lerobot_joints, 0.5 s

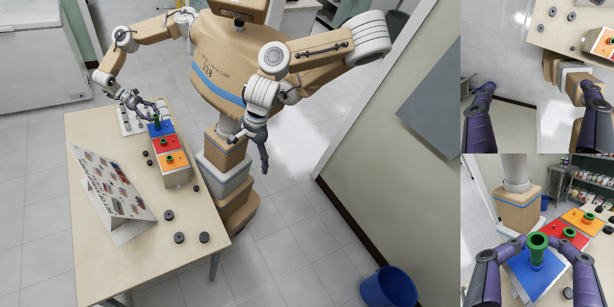R joints 67 45 -111 61 -68 67 70, 255 -271 224, -43 81 -41, 88 47 -1, 25, tips 0 -21 145, 0 21 146. L joints -8 146 26 126 -54 47 -110, 287 331 517, 0 0 -100, 0 -100 0, 126, tips 0 75 146, 0 -74 147. Torso joints 664. Base. Camera 688 586 1093, -49 -39 -78, -71 70 10
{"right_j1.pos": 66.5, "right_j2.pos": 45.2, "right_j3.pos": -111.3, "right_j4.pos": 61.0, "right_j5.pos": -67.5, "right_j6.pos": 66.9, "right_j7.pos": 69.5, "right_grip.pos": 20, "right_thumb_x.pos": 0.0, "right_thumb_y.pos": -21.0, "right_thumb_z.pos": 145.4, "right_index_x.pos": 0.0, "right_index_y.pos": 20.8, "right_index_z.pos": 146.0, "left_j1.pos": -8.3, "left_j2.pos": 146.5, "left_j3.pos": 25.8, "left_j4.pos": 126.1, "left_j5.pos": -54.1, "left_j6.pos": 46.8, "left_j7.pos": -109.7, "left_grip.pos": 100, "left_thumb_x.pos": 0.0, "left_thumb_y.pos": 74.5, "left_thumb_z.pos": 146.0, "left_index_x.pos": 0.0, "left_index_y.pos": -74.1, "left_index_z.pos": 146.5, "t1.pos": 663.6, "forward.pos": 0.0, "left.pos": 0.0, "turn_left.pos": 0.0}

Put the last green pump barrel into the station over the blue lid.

{"right_j1.pos": 64.3, "right_j2.pos": 40.1, "right_j3.pos": -118.6, "right_j4.pos": 53.5, "right_j5.pos": -59.2, "right_j6.pos": 72.6, "right_j7.pos": 71.0, "right_grip.pos": 8, "right_thumb_x.pos": 0.0, "right_thumb_y.pos": -2.6, "right_thumb_z.pos": 138.5, "right_index_x.pos": 0.0, "right_index_y.pos": -7.0, "right_index_z.pos": 134.1, "left_j1.pos": -8.4, "left_j2.pos": 146.5, "left_j3.pos": 25.8, "left_j4.pos": 126.1, "left_j5.pos": -54.1, "left_j6.pos": 46.7, "left_j7.pos": -109.6, "left_grip.pos": 100, "left_thumb_x.pos": 0.0, "left_thumb_y.pos": 74.5, "left_thumb_z.pos": 146.0, "left_index_x.pos": 0.0, "left_index_y.pos": -74.1, "left_index_z.pos": 146.5, "t1.pos": 664.1, "forward.pos": 0.0, "left.pos": -0.2, "turn_left.pos": 0.0}
